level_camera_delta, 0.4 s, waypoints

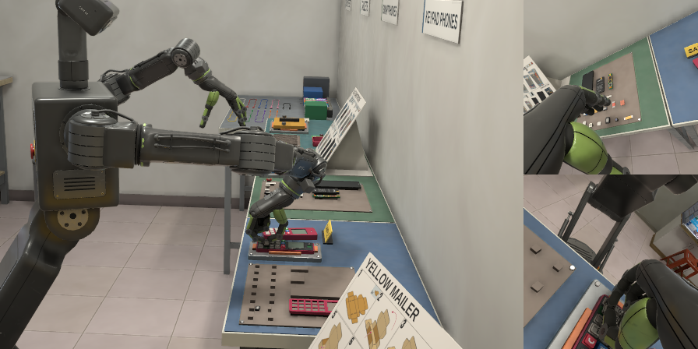R 24 594 1670, 0 100 0, -100 0 -8, 0, tips 17 35 106, 19 56 107, 7 44 65, -10 42 57, -22 41 52. L -101 361 2014, 0 100 0, -95 0 -31, 96, tips 15 12 123, 21 -106 124, 4 -106 125, -13 -107 122, -28 -104 102. Base. Camera 1505, 1 24 97, 100 -3 0

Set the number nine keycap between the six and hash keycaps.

R501503499499512500500t500504498i500496498m500500501r500500500l501499501 L500500499500500500500 B500500500
